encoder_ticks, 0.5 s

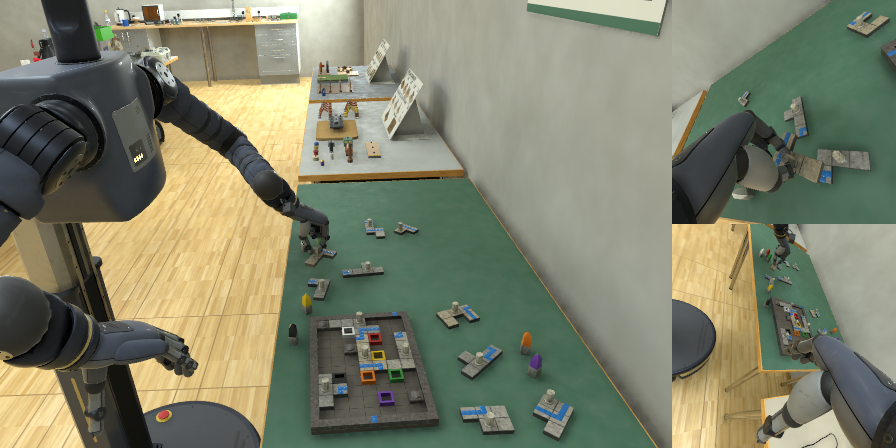R joints -40 45 62 120 100 -100 -61, 250 -451 272, 1 0 -100, 50 86 0, 96, tips 15 -12 123, 21 106 124, 4 106 125, -13 107 122, -28 104 102. L joints 27 47 -65 121 6 -89 90, 430 204 95, 0 0 -100, -92 -40 0, 1, tips 15 -36 124, 16 -59 125, 6 -44 66, -10 -40 58, -21 -40 53. Torso joints 778. Base. Camera 522 -896 732, -3 89 -46, 100 2 -3
1595,2558,2755,3412,3190,913,1352,96,15,-12,123,21,106,124,4,106,125,-13,107,122,-28,104,102,2357,2577,1311,3430,2120,1036,3069,1,15,-36,124,16,-59,125,6,-44,66,-10,-40,58,-21,-40,53,778,0,0,2048

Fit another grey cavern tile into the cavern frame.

1595,2558,2755,3411,3190,913,1352,96,15,-12,123,21,106,124,4,106,125,-13,107,122,-28,104,102,2538,2433,1245,3235,2271,1271,2712,0,16,-51,118,18,-44,119,6,-44,63,-10,-42,56,-21,-41,51,778,0,0,2048
